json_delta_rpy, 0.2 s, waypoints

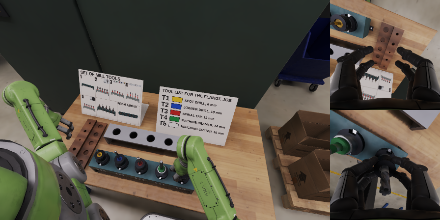R 336 -17 159, 0 -1 -100, 49 -87 0, 28, tips 19 -22 146, 18 22 145, -18 22 145, -18 -23 146. L 355 545 256, -1 0 -100, -29 96 0, 50, tips 18 33 147, 18 -33 146, -18 -33 147, -18 33 147. Base. Camera 106 18 882, 60 13 -79, 21 -98 0

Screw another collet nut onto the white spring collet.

{"right": {"position": {"x": -0.1, "y": -0.3, "z": -3.8}, "rotation": {"roll": 0.2, "pitch": -0.2, "yaw": 0.0}, "grip": 0.10, "thumb": {"thumb_x": -1.1, "thumb_y": 19.6, "thumb_z": -7.9}, "index": {"index_x": 1.0, "index_y": -28.1, "index_z": -12.0}, "middle": {"middle_x": 1.0, "middle_y": -30.0, "middle_z": -13.0}, "ring": {"ring_x": 1.0, "ring_y": 31.8, "ring_z": -14.0}}, "left": {"position": {"x": 0.2, "y": 0.0, "z": 0.0}, "index": {"index_x": 0.0, "index_y": -0.5, "index_z": -0.3}, "middle": {"middle_x": 0.0, "middle_y": 0.1, "middle_z": 0.1}, "ring": {"ring_x": 0.0, "ring_y": -0.1, "ring_z": 0.1}}, "base": {"forward": 0.1, "left": 0.2, "turn_left": 0.0}}
